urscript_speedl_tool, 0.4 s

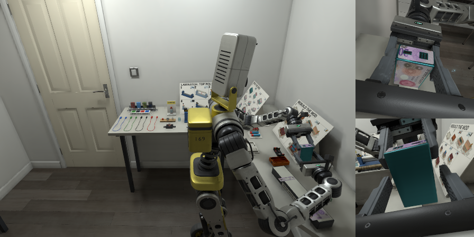R 583 630 811, 5 0 100, 100 -8 -5, 76. L 580 592 819, 0 42 -91, -100 9 5, 53. Base. Camera 868, -2 45 89, 100 4 0

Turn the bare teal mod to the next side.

speedl(in_tool([-0.002, -0.001, 0.001, 0.01, 0.01, 0.00]), a=5) # right
rq_move(172) # right
speedl(in_tool([0.000, 0.000, 0.000, 0.00, 0.00, 0.00]), a=5) # left
rq_move(154) # left
set_base([0.000, 0.000, 0.000])
